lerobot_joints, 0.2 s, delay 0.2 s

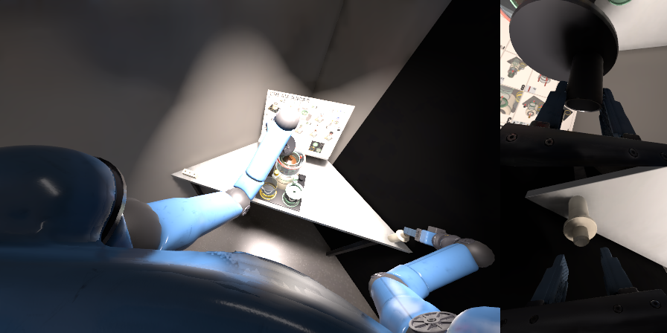R joints 53 22 74 22 -79 -53, 481 -608 943, 47 0 -88, 1 100 0, 46. L joints -21 31 102 -24 -105 31, 641 92 1178, 52 22 -83, -38 92 0, 45. Torso joints 801. Base. Camera 98 22 1715, 53 18 -83, 32 -95 0
{"right_j1.pos": 52.9, "right_j2.pos": 22.2, "right_j3.pos": 74.1, "right_j4.pos": 22.2, "right_j5.pos": -79.3, "right_j6.pos": -53.4, "right_grip.pos": 49, "left_j1.pos": -21.0, "left_j2.pos": 31.2, "left_j3.pos": 101.7, "left_j4.pos": -23.7, "left_j5.pos": -105.5, "left_j6.pos": 31.3, "left_grip.pos": 48, "t1.pos": 801.1, "forward.pos": 0.0, "left.pos": 0.0, "turn_left.pos": 0.0}

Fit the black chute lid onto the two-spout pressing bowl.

{"right_j1.pos": 52.8, "right_j2.pos": 22.1, "right_j3.pos": 74.3, "right_j4.pos": 22.2, "right_j5.pos": -79.4, "right_j6.pos": -53.3, "right_grip.pos": 49, "left_j1.pos": -28.6, "left_j2.pos": 30.7, "left_j3.pos": 95.7, "left_j4.pos": -26.3, "left_j5.pos": -102.0, "left_j6.pos": 39.6, "left_grip.pos": 38, "t1.pos": 801.1, "forward.pos": -0.1, "left.pos": 0.0, "turn_left.pos": 0.0}
